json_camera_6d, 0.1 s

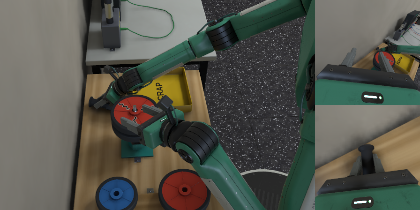R -244 -11 1517, -73 42 54, 20 -62 76, 31. L -54 27 929, -67 -27 69, 72 -43 54, 62. Camera 1125, 0 -69 -73
{"right": {"position": [-0.244, -0.011, 1.517], "rotation": [-0.655, -0.659, -0.370, 0.196, -0.622, 0.758], "gripper": 0.031}, "left": {"position": [-0.054, 0.027, 0.929], "rotation": [-0.157, -0.861, -0.484, 0.725, -0.433, 0.536], "gripper": 0.062}}

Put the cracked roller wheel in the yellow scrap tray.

{"right": {"position": [-0.240, -0.026, 1.503], "rotation": [-0.654, -0.660, -0.370, 0.197, -0.621, 0.759], "gripper": 0.000}, "left": {"position": [-0.055, 0.027, 0.929], "rotation": [-0.157, -0.861, -0.484, 0.725, -0.433, 0.535], "gripper": 0.062}}
